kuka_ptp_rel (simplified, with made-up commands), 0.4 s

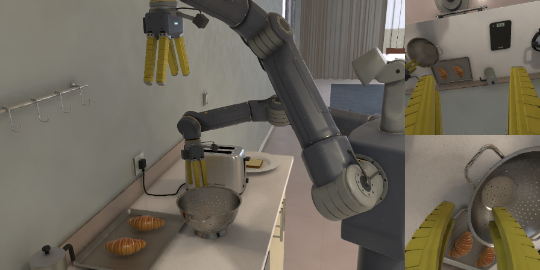R joints 99 -4 -112 46 -87 101 129, 689 68 140, -19 9 -98, -88 42 21, 62. L joints 143 -15 85 80 -80 -148 5, 388 452 631, 0 0 -100, -39 92 0, 110. Camera -306 1067 780, 66 -69 -30, -73 -68 -4

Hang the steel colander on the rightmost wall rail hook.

R: PTP_REL {A1 -3.13, A2 0.29, A3 0.08, A4 2.13, A5 -0.77, A6 -4.17, A7 3.45}
R: GRIP(32.7)
